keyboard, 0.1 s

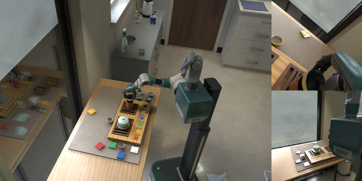R 5 1370 1489, 0 100 1, -98 0 22, 51, tips 15 14 124, 24 80 125, 6 79 125, -10 43 56, -22 41 51. Base. Camera 1538, 3 66 75, 100 -4 0

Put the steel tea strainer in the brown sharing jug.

> a1 f3 x15
